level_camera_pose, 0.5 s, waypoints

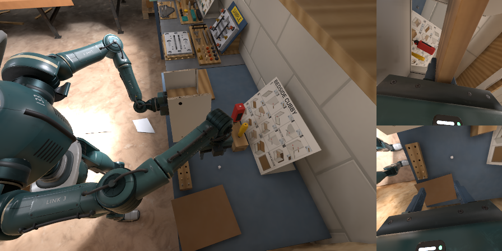R 94 617 261, 2 100 -4, 98 -1 21, 70. L -21 672 563, 99 0 16, -5 -95 30, 16. Base. Camera 1712, 1 85 53, 100 -1 0
R524654315502600496598499521070 L495668391599500516495405530016 B500500500

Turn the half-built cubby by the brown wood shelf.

R523654315502600496598499521070 L495678390599498515497400504000
